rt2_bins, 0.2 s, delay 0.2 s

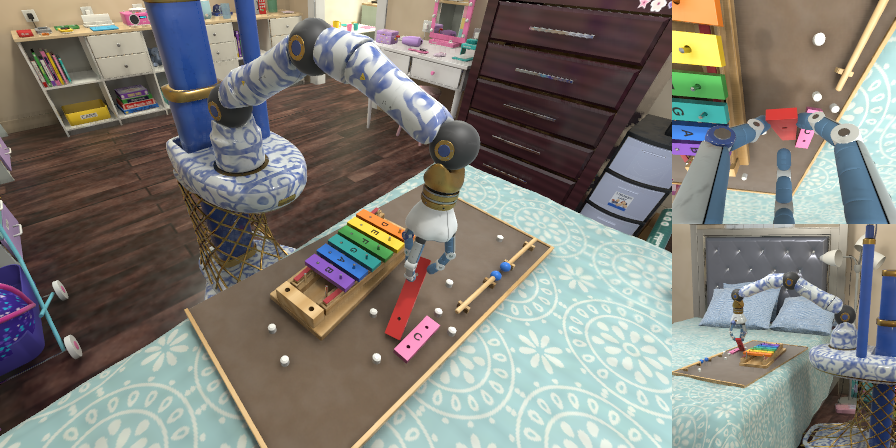R 665 48 124, 3 -11 -99, 95 -32 6, 39, tips 0 -26 149, 24 9 148, -27 15 146. Base. Camera 872 -377 597, -56 53 -64, 68 74 1

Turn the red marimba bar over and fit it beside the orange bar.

0 127 129 137 156 132 128 212 128 128 128 128 128 128 128 128 128 128 128 128
